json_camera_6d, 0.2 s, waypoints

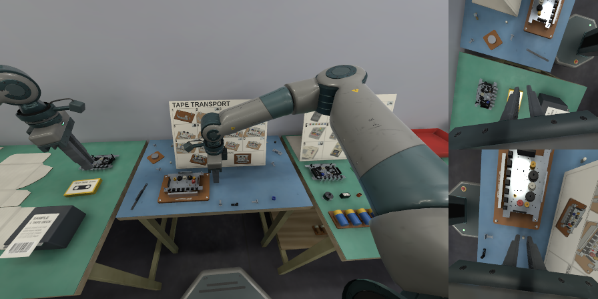R -34 117 633, 0 71 70, -6 -70 71, 19. L -460 46 505, 0 71 70, 46 62 -63, 20. Base. Camera 558, 0 -71 -70
{"right": {"position": [-0.034, 0.117, 0.633], "rotation": [-0.998, 0.045, -0.041, -0.061, -0.700, 0.711], "gripper": 0.019}, "left": {"position": [-0.460, 0.046, 0.505], "rotation": [0.888, -0.320, 0.331, 0.461, 0.622, -0.633], "gripper": 0.020}, "base": [0.000, 0.000, 0.000]}

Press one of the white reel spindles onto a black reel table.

{"right": {"position": [-0.035, 0.121, 0.636], "rotation": [-0.998, 0.046, -0.040, -0.061, -0.700, 0.711], "gripper": 0.019}, "left": {"position": [-0.461, 0.046, 0.505], "rotation": [0.887, -0.320, 0.331, 0.461, 0.622, -0.633], "gripper": 0.020}, "base": [0.000, 0.000, 0.000]}
